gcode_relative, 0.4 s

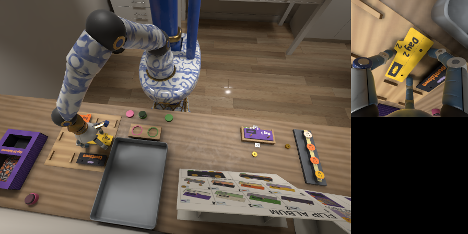R 464 -252 22, 0 0 -100, 100 1 0, 85, tips 0 -48 147, 45 26 147, -45 26 147. Base. Camera 682 168 746, -47 -8 -88, -12 99 -2

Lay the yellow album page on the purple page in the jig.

G91 G1 X0.0 Y0.0 Z0.0 A0.0 B0.0 C0.0 S79.6
M100 (thumb) 0.0 8.9 0.1
